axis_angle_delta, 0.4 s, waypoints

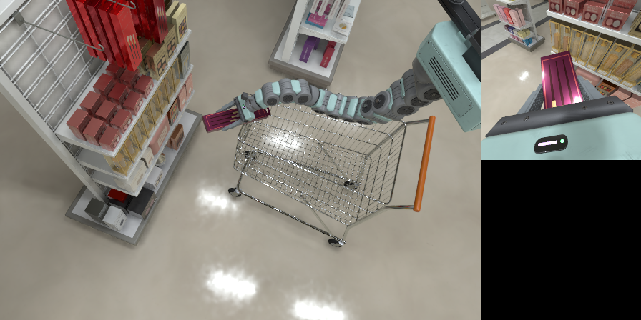R 378 627 1091, 8 78 -62, 98 6 20, 73. Base. Camera -389 895 2433, 38 -19 -91, -29 -95 8

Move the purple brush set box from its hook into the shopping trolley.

position: 1.9 -12.8 -8.6; rotation: 0.00 0.33 -0.94 14.9; gripper: 6.8
base: 0.0 0.0 0.0
